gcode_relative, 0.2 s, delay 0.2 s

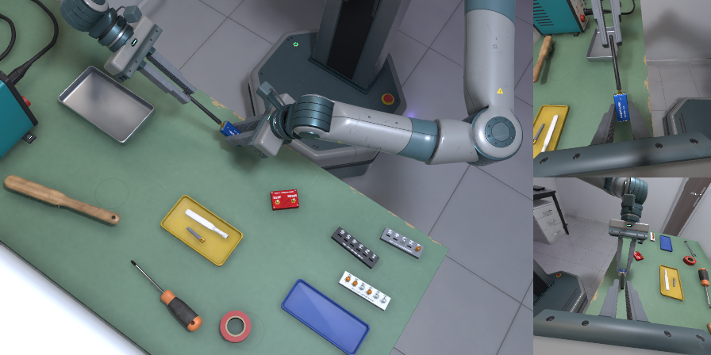R 639 -98 147, -14 77 -62, 99 17 -1, 16. L 620 19 63, 10 -61 -79, -99 -17 0, 27. Camera 1090 346 1156, -36 -18 -92, -57 82 6

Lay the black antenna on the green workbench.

T1 G91 G1 X0.0 Y0.0 Z0.0 A-1.4 B5.6 C-4.5 S15.5
T2 G91 G1 X0.0 Y0.0 Z0.0 A0.0 B0.0 C0.0 S0.3
